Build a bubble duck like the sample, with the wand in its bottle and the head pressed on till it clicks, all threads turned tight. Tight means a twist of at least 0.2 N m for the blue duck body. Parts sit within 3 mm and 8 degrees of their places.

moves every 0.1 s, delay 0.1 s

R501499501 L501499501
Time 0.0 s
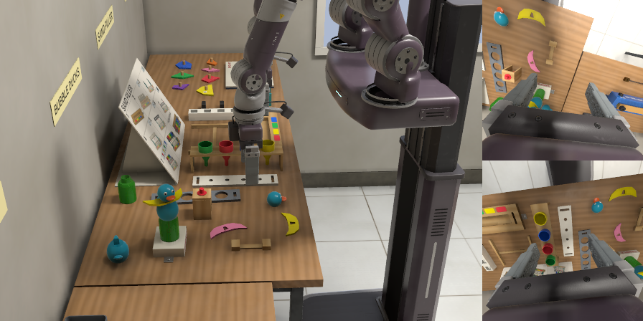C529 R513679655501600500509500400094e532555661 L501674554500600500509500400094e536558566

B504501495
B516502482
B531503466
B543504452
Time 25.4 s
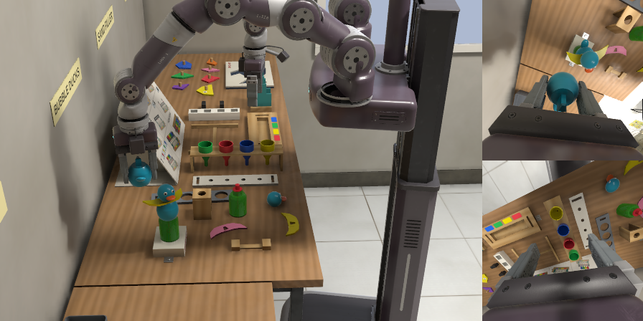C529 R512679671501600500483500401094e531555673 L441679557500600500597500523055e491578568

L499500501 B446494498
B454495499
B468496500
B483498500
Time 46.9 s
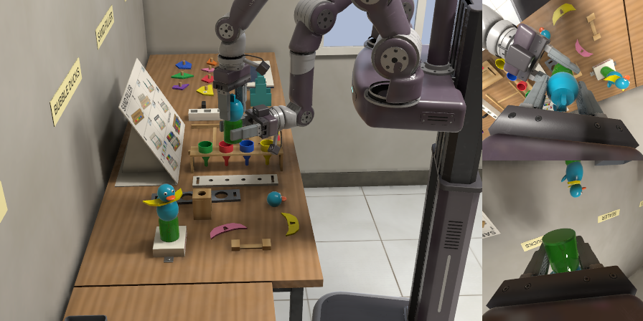C529 R487676610413500452548501413051e547608643 L491664612499600500431500427055e538557597

L502499501500555499500
R500498501499500500500 L502499500500554499500
L502499500500555499500
L502500500500554499500
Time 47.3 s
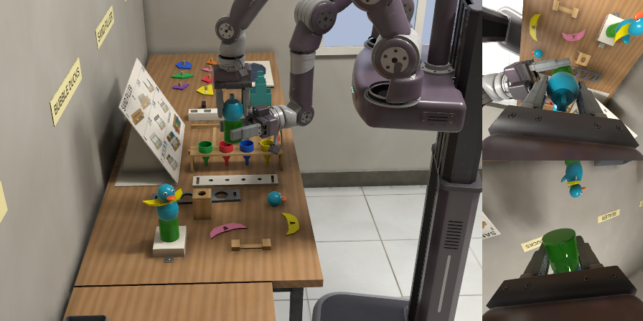C529 R487676610413501451549500413051e547607643 L491664612499600500400499497055e538557597

L502500500500554499500
L502500500500552499500
L502500500500540499500
L502500500500528499500
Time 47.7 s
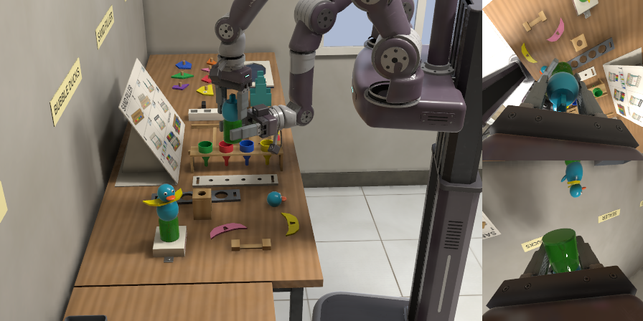C529 R487676610412501452548500412051e547607643 L491664612499600501424499566055e538557597

L503500499500519499500
L503500499499516500500
R501499500 L503500500499509500500
L503500500499504499500
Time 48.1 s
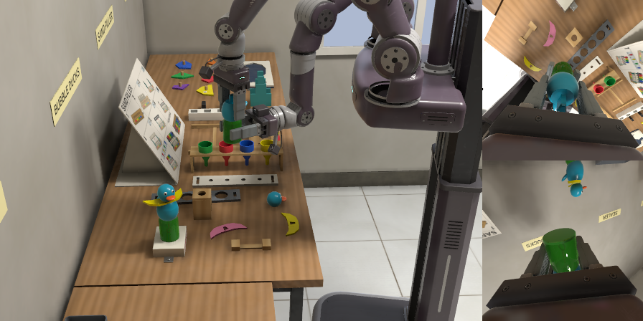C529 R487676610412500452548500412050e547608642 L491664612499600501444499583055e538557597

hold
hold
R501499500500499500538
hold
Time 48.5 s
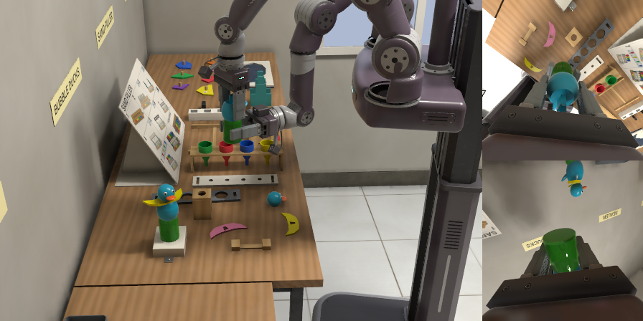C529 R487676610412500452548500412050e547608642 L491664612499600500445499583055e538557597

hold
hold
hold
hold
R515499508
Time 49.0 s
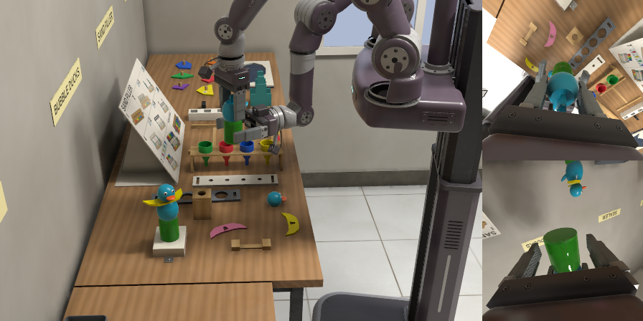C529 R487676610412500452548500412088e547608642 L491664612500600500445500584055e538557597

R531499517
R543499524
R544499526500500500500 L502499501500498501500
R526500523502501496500 L502504500500487501500
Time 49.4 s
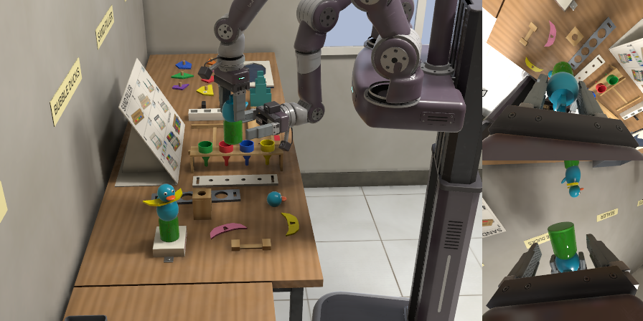C529 R498676616412501452548500412088e549607644 L491664612500600500445500584055e538557597

R503501519504504491500 L502512499500474500500
R489503523507507486500 L502524497500461500500
R486503530508508481500 L502534496500453500500
R490503536509509478500 L504541495500449500500
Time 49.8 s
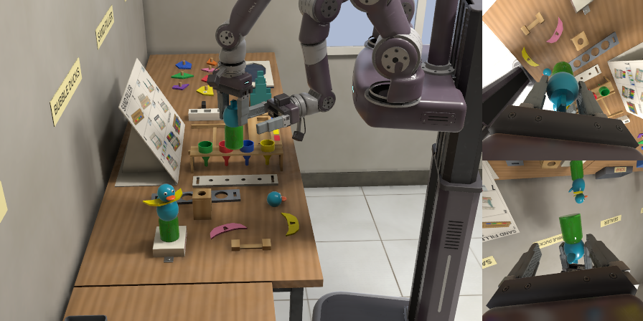C529 R502676625411514457544500410088e550600648 L492670611500600500420500560055e535560598

R495503539509510477500 L505545496500447500500
R501503540508511477500 L504547496499447501500
R505502540507511476500 L503547497499447501500
R510502540506510476500 L503547498500447501500
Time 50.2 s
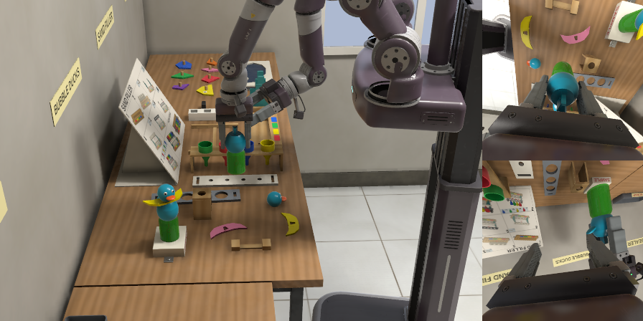C529 R499678640416546472531499405088e550582657 L493688610500600500401500490055e527572599

R515502539505510476500 L502546498500448501500
R520502539505511476500 L502544499500449501500
R524502538504511475500 L502540499500450501500
R528501536503510475500 L501529500500461501500
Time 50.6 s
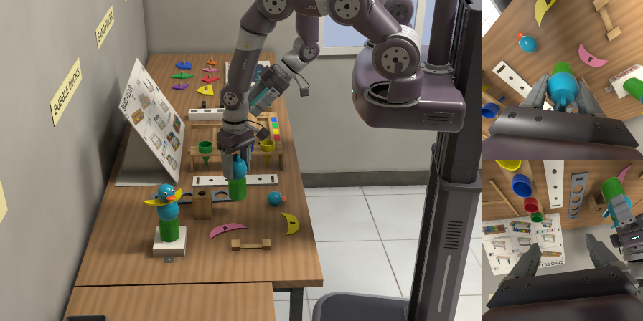C529 R505679657434574487516498401088e553568665 L493708609500600500435500424055e520588601

R532501535503510475500 L501518500500473501500
R535500533502511476500 L501510500500486500500
R538500530501511476500 L501507500
R540500528501511475500 L501505500
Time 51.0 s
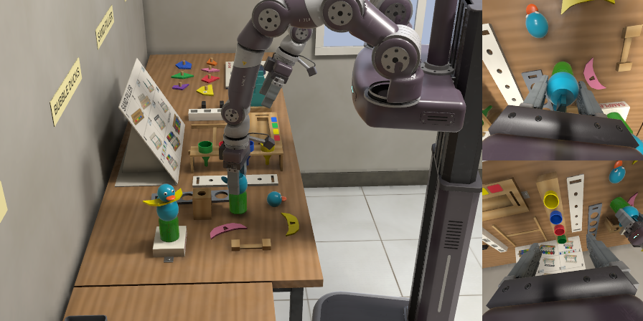C529 R517680671462592498501498400088e557559673 L493718609500600500472500404055e518596601

R541500524500510475500 L501503500
R534499519499509480500
R526498513499507485500
R515499507
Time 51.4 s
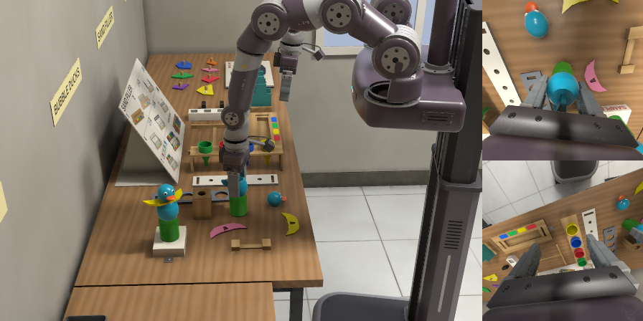C529 R533679681493600500486499401088e559556678 L493720609500600500473500404055e518598601

R505500502500501497500
R501500500
hold
L501499500500500500513
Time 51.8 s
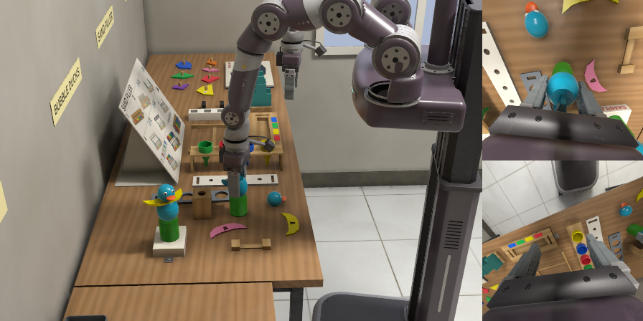C529 R536679682501600500483500401088e558556680 L493720609500600500472500404055e518598601

hold
hold
hold
hold
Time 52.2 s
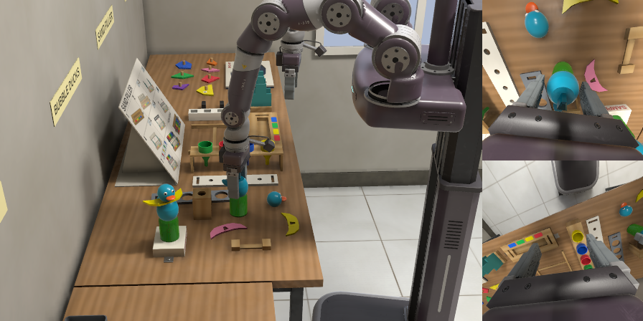C529 R536679682501600500483500401088e558556680 L493720609500600500472500404068e518598601

hold
L500493499
L500484499500500501500
L501471500
L503461500
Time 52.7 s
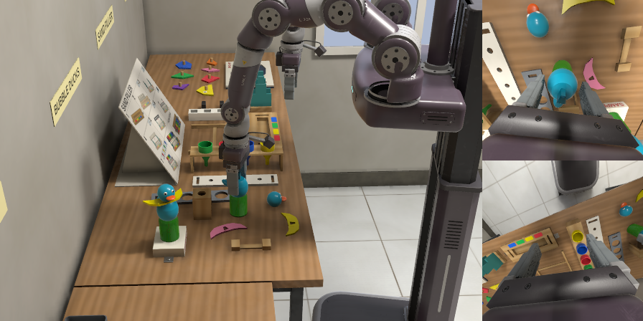C529 R536679682501600500483500401088e558556680 L493716609500600500473500404068e518595601

L509459497
L517465493500498499500
L530485489500487499500
L540504485500474500500
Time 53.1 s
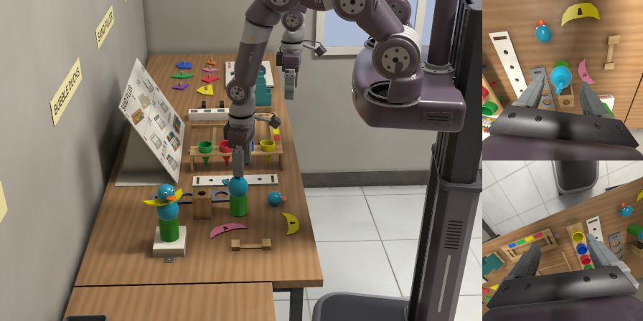C529 R536679682501600500483500401088e558556680 L498701607499600500475500403068e524581599

L546515482500460500500
L545516482500452500500
L545518483500448499500e499512496
L544521484500447499500e495518496
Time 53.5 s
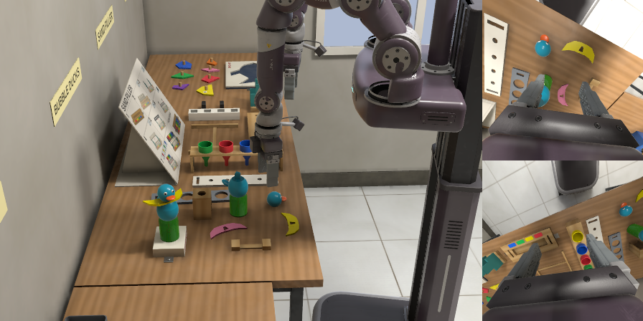C529 R536679682501600500483500401088e558556680 L516707600499600500534500406068e526580597

L540528486500446500500e491528497
Re498500500 L533534488500446500500
L522539492500448500500
L514540495500449500500
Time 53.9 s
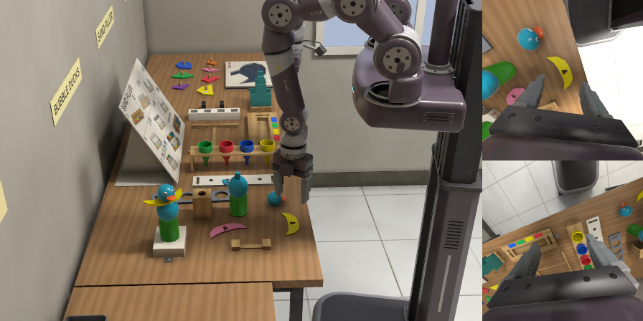C529 R536679682501600500483500401088e558556680 L531720594500600500590500456068e523591596

L507531497500461500500
L503519499500474501500
L501509500500486501500
hold
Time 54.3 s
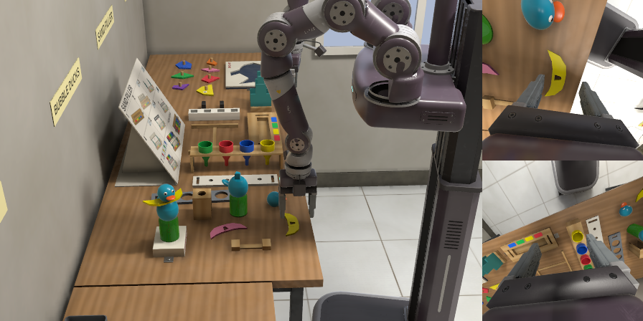C529 R536679682501600500483500401088e558555680 L533732593500600500600500505068e521606596

hold
hold
L497507500500501500474
L493515499500502500500
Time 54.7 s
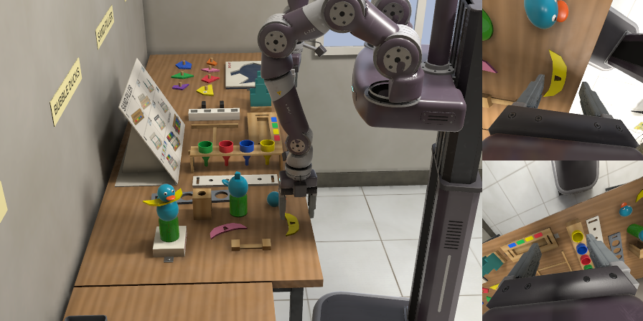C529 R536679682501600500483500401088e558555680 L533733593499600500600501507065e521607596

L494515499
L498509500
L501504500
hold
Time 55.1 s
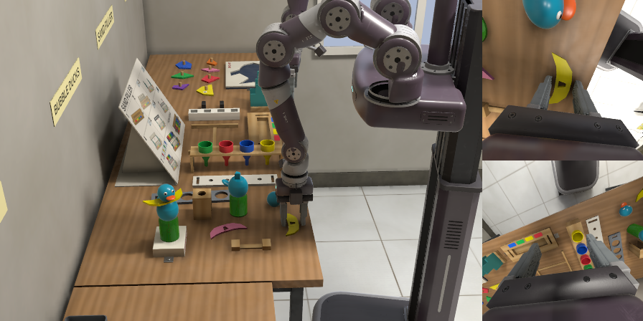C529 R536679682501600500483500401088e558555680 L531738593500600500600500505042e520612595

hold
hold
L501499500500500500481
hold
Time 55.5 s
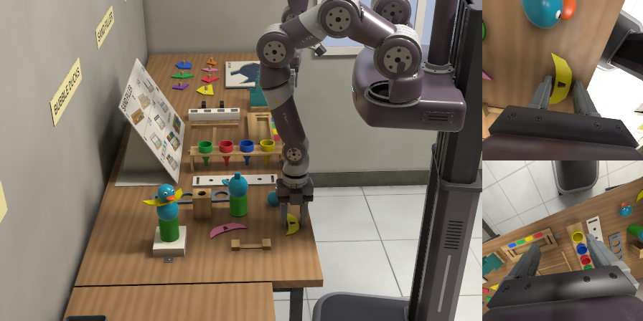C529 R536679682501600500483500401088e558555680 L531738593500600500600500505042e520613595

hold
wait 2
L500499500500500500493
L500499500500500500504
hold
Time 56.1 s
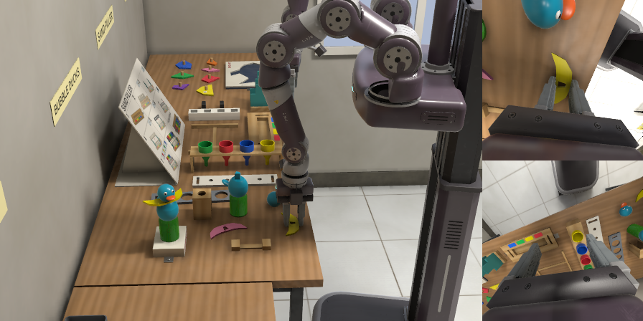C529 R536679682501600500483500401088e558555680 L531738593500600500600500505028e520612595

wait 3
L501493500
L501484500
L500469500499502500500
L499458501499504499500
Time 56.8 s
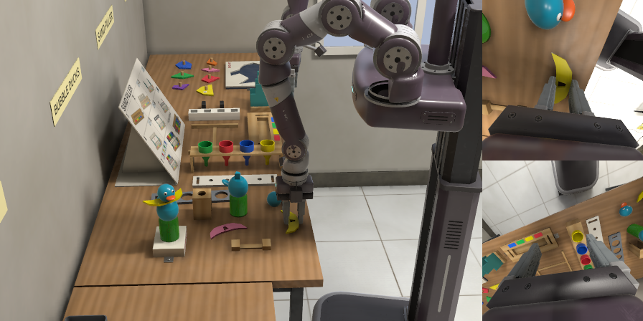C529 R536679682501600500483500401088e558555680 L531735593500600500600500505028e520609595

L496450502500505499500
L492448503500507500500
L486449505500508500500
L479454509500508499500
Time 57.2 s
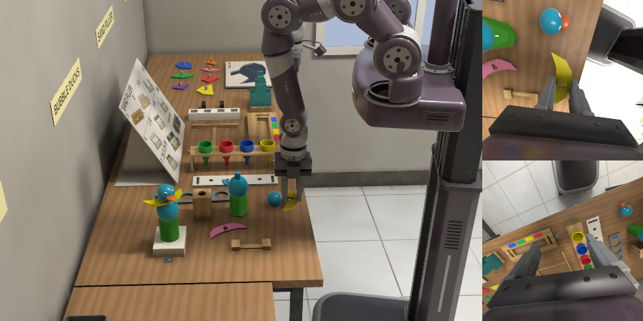C529 R536679682501600500483500401088e558555680 L529716594499600500600501498028e524589595

L470463513500509499500
L461472516500510499500
L454484518500509500500
L452494519500509500500
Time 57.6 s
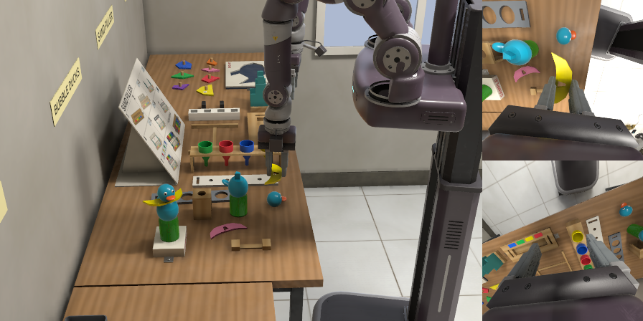C529 R536679682501600500483500401088e558555680 L517700599500600500599500485028e528574596

L453500519500509501500
L458502518501508501500
L471506512501506501500
L485509506500504501500
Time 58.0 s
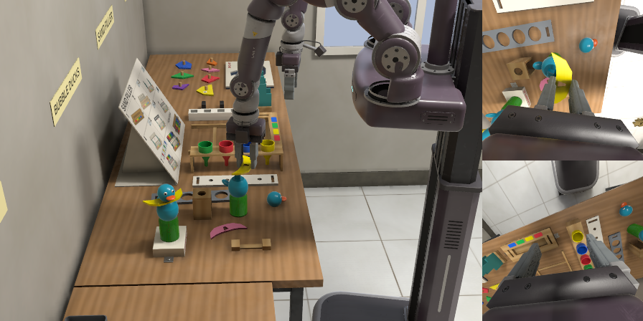C529 R536679682501600500483500401088e558555680 L498699607501600500596499473028e524578599

L496507502500502501500
hold
hold
hold
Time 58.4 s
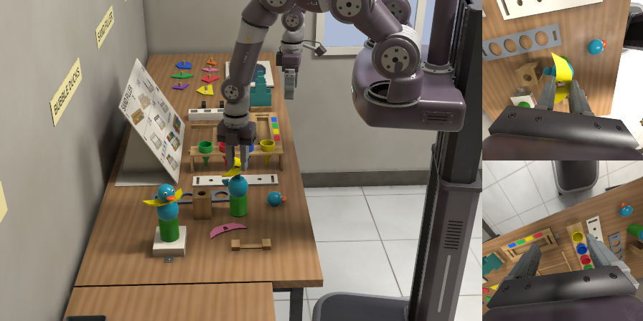C529 R536679682501600500483500401088e558555680 L494702609500600500595500469028e522581600

L501503499
L501507499
L501510499
L501511500
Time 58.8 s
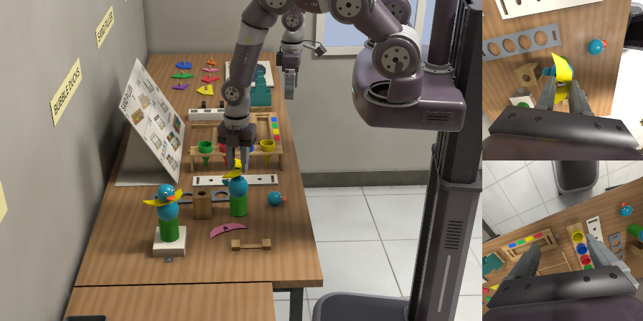C529 R536679682501600500483500401088e558555680 L494703608500600500595500469028e521583600

L501507500
hold
hold
hold
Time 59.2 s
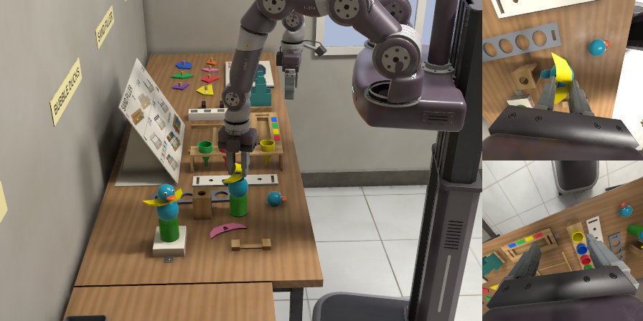C529 R536679682501600500483500401088e558555680 L494707608500600500595500469028e520586601

L501504500
L501508500
L501508500
L500506500
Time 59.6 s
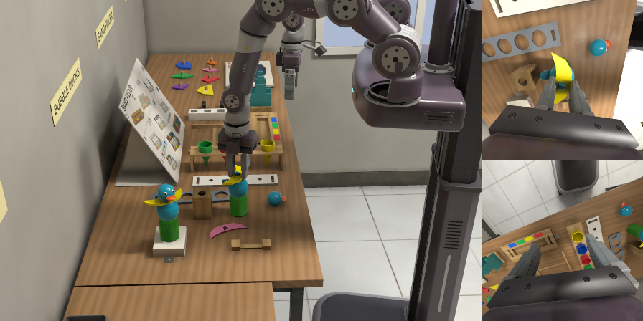C529 R536679682501600500483500401088e558555680 L494708608500600500595500469028e520587601

hold
hold
hold
hold
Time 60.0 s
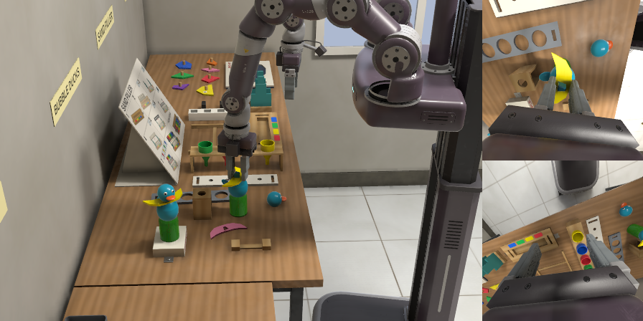C529 R536679682501600500483500401088e558555680 L494710609500600500595500469028e520588601

L502502499500499500528
hold
L501500499
hold
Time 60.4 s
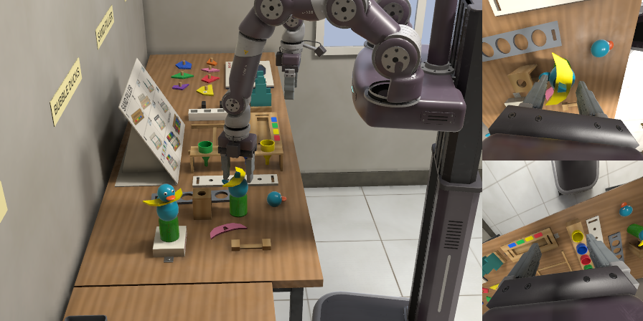C529 R536679682501600500483500401088e558555680 L494710608500600500595500470056e519589601

hold
hold
L501499500
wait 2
L501491500
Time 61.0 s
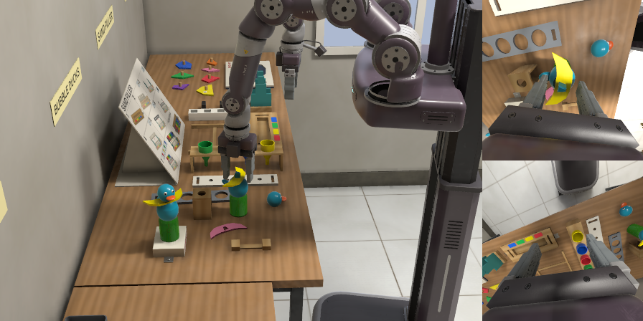C529 R536679682501600500483500401088e558555680 L494710608500600500595500470056e519589601

L503481501500501500500
L513473505500503500500
L526473509500507500500
L540484514500518499500
